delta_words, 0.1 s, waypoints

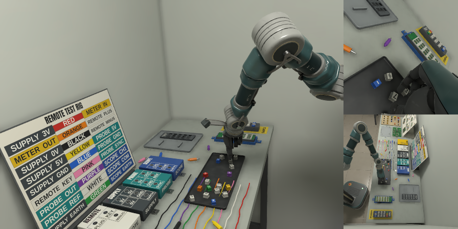R 178 513 980, 0 100 1, 8 -1 100, 10, tips 15 29 124, 15 64 125, 7 44 74, -10 41 66, -22 39 59. Base. Camera 561, -3 32 95, 100 10 0

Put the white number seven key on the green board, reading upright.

R right 6 down 10 away 10 open 1t500500500i500500500m500500500r500500499l500500500 B500500500
